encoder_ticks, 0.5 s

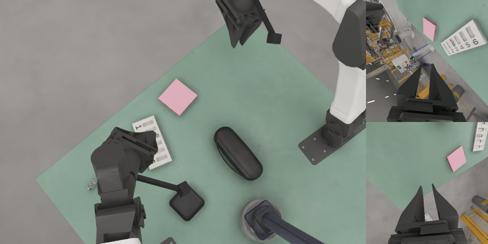R joints 7 22 79 79 71 13, 378 -198 127, -4 33 -94, 12 94 32, 24. L joints 25 -37 145 17 79 50, 295 118 143, 65 -51 -56, -4 71 -70, 22. Camera 100 170 929, 22 -16 -96, -57 -82 1
2123,2302,2950,2945,2854,2193,24,2334,1624,3695,2241,2948,2620,22

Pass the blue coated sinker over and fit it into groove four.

2198,2291,2961,2933,2642,2310,24,2305,1632,3771,1979,2817,2538,20
